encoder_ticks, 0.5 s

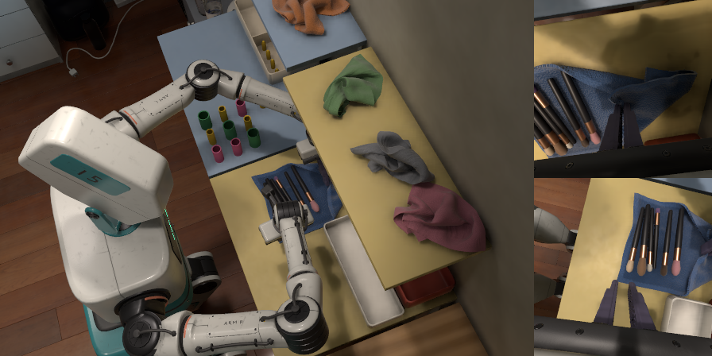R joints 106 23 -117 108 103 -53 -17, 401 -17 69, -1 24 -97, 100 7 0, 20. L joints 84 25 -99 63 -78 66 -55, 586 112 21, 3 -27 -96, 100 0 3, 4. Torso joints 302. Base. Camera 267 -600 1515, 9 46 -88, 93 -35 -9
3250,2310,720,3271,3215,1442,1857,20,3005,2327,924,2768,1165,2804,1424,4,302,0,0,2048

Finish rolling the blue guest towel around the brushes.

3232,2361,715,3318,3170,1508,1871,24,3044,2377,880,2897,1094,2716,1506,0,300,0,0,2048
